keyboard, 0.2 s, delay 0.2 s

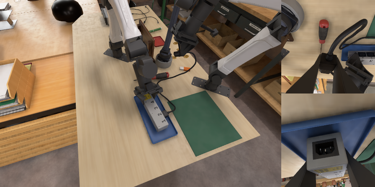R 31 528 324, 28 81 -51, 90 -4 43, 50. L 189 371 486, -37 93 -3, 11 1 -99, 25. Camera 553, -1 82 57, 100 1 0

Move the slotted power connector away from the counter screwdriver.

R> d1 r1 s3 k1 z25 L> x10
